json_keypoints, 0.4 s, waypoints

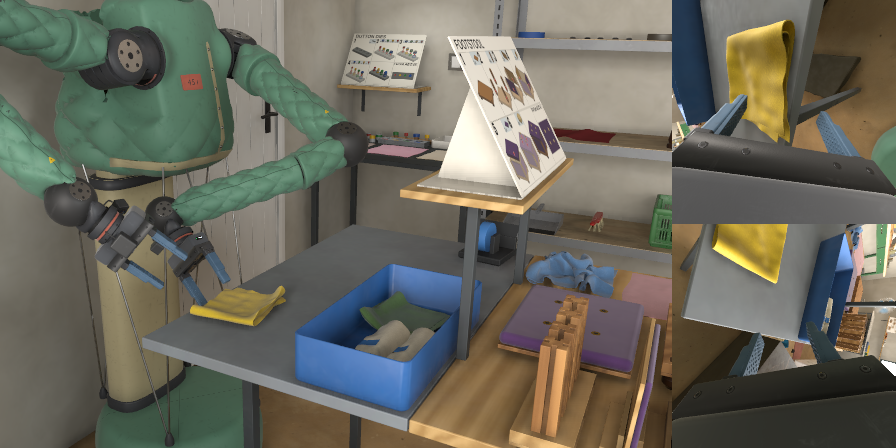R 515 -566 957, 59 49 -64, 49 41 76, 60. L 435 -345 821, 69 -8 -71, -71 10 -70, 97. Base. Camera 1311 -1423 1385, -44 85 -28, 88 47 2
{"right": {"points": [444.3, -624.7, 1034.9, 495.0, -582.7, 926.8, 534.7, -549.5, 988.2]}, "left": {"points": [351.4, -335.9, 906.5, 393.3, -339.7, 779.8, 476.4, -350.9, 861.8]}, "base": [0.0, 0.0, 0.000]}

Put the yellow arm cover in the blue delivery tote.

{"right": {"points": [444.3, -625.0, 1034.8, 495.0, -583.0, 926.7, 534.7, -549.8, 988.1]}, "left": {"points": [354.2, -348.1, 889.3, 396.9, -348.1, 762.1, 481.7, -349.3, 847.4]}}
